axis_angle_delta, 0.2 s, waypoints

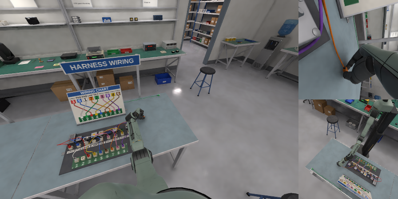R 515 586 818, 59 -26 -76, 40 92 0, 0, tips 20 44 148, 21 73 151, 8 53 77, -13 50 69. Base. Head 46 42. Camera 88 59 1660, 52 53 -67, 72 -70 0

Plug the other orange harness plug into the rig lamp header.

position: -0.3 -0.3 0.7; rotation: -0.72 0.69 0.00 0.5; gripper: 0.0; thumb: 0.1 1.2 -0.4; index: 0.3 -1.8 -0.6; middle: 0.0 0.1 -0.2; ring: 0.0 0.1 -0.2
base: 0.0 0.0 0.0
head: -0.2 0.0
